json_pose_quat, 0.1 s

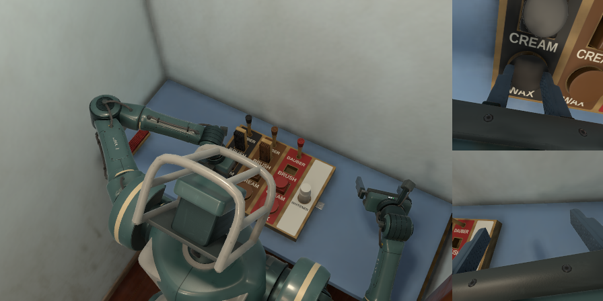R 501 -249 127, 74 40 -54, 35 -92 -19, 110. L 337 196 53, 0 0 -100, 0 -100 0, 37. Base. Camera -233 -288 1369, 42 33 -84, 52 -85 -7
{"right": {"position": [0.501, -0.249, 0.127], "rotation": [0.169, -0.871, -0.115, -0.446], "gripper": 0.110}, "left": {"position": [0.337, 0.196, 0.053], "rotation": [0.001, 1.000, 0.002, -0.001], "gripper": 0.037}, "base": [0.000, 0.000, 0.000]}

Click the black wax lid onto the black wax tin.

{"right": {"position": [0.502, -0.249, 0.127]}, "left": {"position": [0.336, 0.197, 0.051], "rotation": [0.000, 1.000, 0.002, -0.003]}}
